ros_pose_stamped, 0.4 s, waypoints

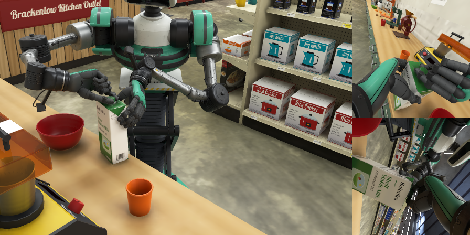R 550 -124 205, 35 88 -33, -93 36 -5, 2, tips 16 36 122, 15 63 125, 7 44 63, -10 41 57, -22 41 52. L 542 -119 154, 48 -72 -49, -83 -56 0, 83, tips 11 6 124, 23 -91 125, 6 -92 125, -11 -94 121, -28 -87 109. Camera 1513 -24 670, -88 9 -48, 7 100 5
right_pose: {position: {x: 0.5495, y: -0.1242, z: 0.2051}, orientation: {x: -0.473, y: 0.663, z: 0.313, w: 0.489}}
right_gripper: {position: 0.0020}
right_thumb: {thumb_x: 0.0163, thumb_y: 0.0364, thumb_z: 0.1221}
right_index: {index_x: 0.0153, index_y: 0.0628, index_z: 0.1249}
right_middle: {middle_x: 0.0067, middle_y: 0.0441, middle_z: 0.0634}
right_ring: {ring_x: -0.0097, ring_y: 0.0414, ring_z: 0.0571}
right_little: {little_x: -0.0217, little_y: 0.0412, little_z: 0.0516}
left_pose: {position: {x: 0.5424, y: -0.1190, z: 0.1537}, orientation: {x: 0.763, y: -0.407, z: 0.443, w: 0.237}}
left_gripper: {position: 0.0826}
left_thumb: {thumb_x: 0.0112, thumb_y: 0.0058, thumb_z: 0.1242}
left_index: {index_x: 0.0230, index_y: -0.0913, index_z: 0.1254}
left_middle: {middle_x: 0.0057, middle_y: -0.0923, middle_z: 0.1252}
left_ring: {ring_x: -0.0111, ring_y: -0.0937, ring_z: 0.1214}
left_little: {little_x: -0.0277, little_y: -0.0867, little_z: 0.1089}

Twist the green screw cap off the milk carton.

right_pose: {position: {x: 0.5493, y: -0.1279, z: 0.2057}, orientation: {x: -0.556, y: 0.595, z: 0.374, w: 0.444}}
right_gripper: {position: 0.0000}
right_thumb: {thumb_x: 0.0190, thumb_y: 0.0681, thumb_z: 0.1058}
right_index: {index_x: 0.0243, index_y: 0.0211, index_z: 0.1005}
right_middle: {middle_x: 0.0066, middle_y: 0.0448, middle_z: 0.0630}
right_ring: {ring_x: -0.0107, ring_y: 0.0428, ring_z: 0.0558}
right_little: {little_x: -0.0217, little_y: 0.0422, little_z: 0.0504}
left_pose: {position: {x: 0.5454, y: -0.1136, z: 0.1485}, orientation: {x: 0.767, y: -0.404, z: 0.440, w: 0.236}}
left_gripper: {position: 0.0672}
left_thumb: {thumb_x: 0.0122, thumb_y: -0.0443, thumb_z: 0.1222}
left_index: {index_x: 0.0214, index_y: -0.0664, index_z: 0.1234}
left_middle: {middle_x: 0.0037, middle_y: -0.0763, middle_z: 0.1232}
left_ring: {ring_x: -0.0115, ring_y: -0.0876, ring_z: 0.1217}
left_little: {little_x: -0.0270, little_y: -0.0871, little_z: 0.1095}
